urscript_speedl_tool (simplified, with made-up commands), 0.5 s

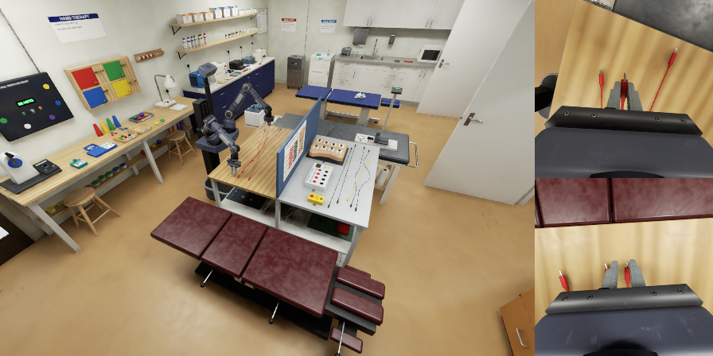R -318 1227 1523, -13 94 -31, -92 1 39, 20. L 7 1175 2359, 7 94 34, 98 0 -19, 11. Base. Camera 1270, -1 64 77, 100 2 0

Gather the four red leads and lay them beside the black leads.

right: speedl(in_tool([-0.040, -0.065, -0.031, 0.11, 0.00, -0.34]), a=5)
right: rq_move(208)
left: speedl(in_tool([0.000, 0.001, 0.000, 0.00, 0.00, 0.00]), a=5)
left: rq_move(255)
set_base([0.000, 0.000, 0.000])
